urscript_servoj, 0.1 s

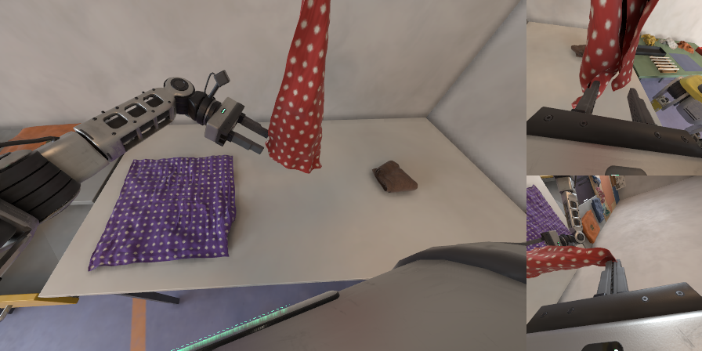R joints 93 71 -44 105 127 -63 -104, 420 -208 1403, 48 84 -27, 13 23 96, 2. L joints 72 7 -76 57 135 -77 -84, 440 -119 1049, -50 -77 -41, -84 55 0, 50. Torso joints 476. Base. Head -17 52. Camera 112 -22 1342, 59 -18 -78, -30 -96 0
servoj([1.6148, 1.2334, -0.7720, 1.8271, 2.2179, -1.1072, -1.8190]) # right
rq_move(251) # right
servoj([1.2641, 0.1250, -1.3340, 0.9905, 2.3521, -1.3362, -1.4735]) # left
rq_move(140) # left
set_torso([0.476])
set_base([0.000, 0.000, 0.0000])
set_head([-0.3007, 0.8997])

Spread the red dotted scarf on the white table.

servoj([1.6136, 1.2339, -0.7720, 1.8285, 2.2178, -1.1058, -1.8198]) # right
rq_move(248) # right
servoj([1.2658, 0.1233, -1.3769, 1.0211, 2.3769, -1.2867, -1.4761]) # left
set_base([0.000, 0.000, 0.0004])
